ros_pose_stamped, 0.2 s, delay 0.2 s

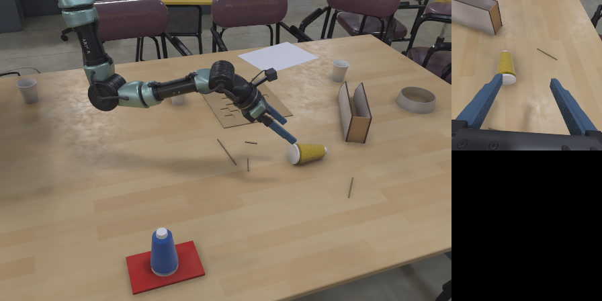R 531 -242 161, 72 -13 -68, -17 -98 0, 80. Camera 60 -1050 784, 28 75 -60, 94 -33 3
pose: {position: {x: 0.5315, y: -0.2423, z: 0.1611}, orientation: {x: 0.913, y: -0.080, z: 0.398, w: 0.034}}
gripper: {position: 0.0795}

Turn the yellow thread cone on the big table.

pose: {position: {x: 0.6142, y: -0.2030, z: 0.1265}, orientation: {x: 0.923, y: -0.009, z: 0.385, w: 0.003}}
